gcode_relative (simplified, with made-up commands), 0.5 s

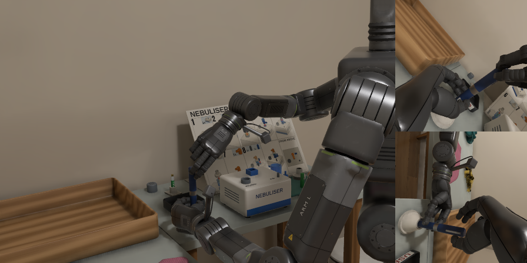R 460 -64 172, 64 7 -77, -10 99 0, 34, tips 15 22 124, 24 72 125, 6 72 125, -10 40 66, -22 39 60. L 478 -57 74, 16 -98 -10, -99 -16 0, 13, tips 16 -32 124, 24 -60 126, 7 -60 125, -11 -43 56, -22 -42 51. Base. Camera -38 1088 600, 38 -89 -25, -92 -38 -5

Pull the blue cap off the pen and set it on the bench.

T1 G91 G1 X12.7 Y1.6 Z-16.0 A0.0 B0.0 C0.0 S21.9
T1 M100 (thumb) 0.4 6.5 -0.8
T1 M100 (index) 0.0 -3.5 -0.5
T1 M100 (middle) 0.0 -1.8 -0.5
T1 M100 (ring) 0.1 0.0 -1.4
T1 M100 (little) 0.1 -0.2 -1.1
T2 G91 G1 X0.0 Y0.0 Z0.0 A0.0 B0.0 C0.0 S0.4
